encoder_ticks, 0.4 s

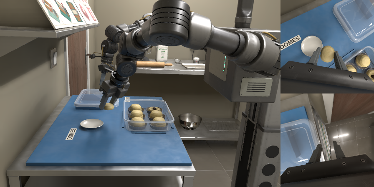R joints 107 34 -123 74 -62 12 -48, 663 -364 74, 21 0 -98, 0 -100 0, 38. L joints 108 23 -116 102 -44 -5 -54, 602 81 92, 35 -34 -87, -70 -72 0, 43. Torso joints 740. Base. Camera 531 1061 430, -6 -96 -28, -100 5 4
3270,2435,652,2893,1339,2184,1499,38,3276,2304,725,3214,1548,1990,1433,43,740,0,0,2048

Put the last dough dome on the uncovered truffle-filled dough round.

3270,2436,652,2895,1340,2184,1499,38,3296,2229,757,3389,1498,1881,1625,43,740,0,0,2048
